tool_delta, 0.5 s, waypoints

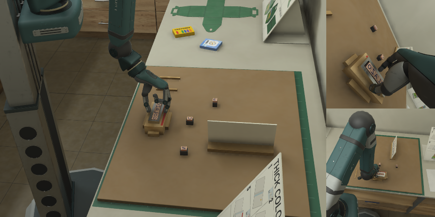R -72 895 1210, -4 95 -32, 99 -1 -15, 26, tips 15 19 124, 15 75 126, 6 44 71. Base. Camera 960, -4 59 80, 100 6 0

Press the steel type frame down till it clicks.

R494500491502502502497t500502500i500498499m500500503
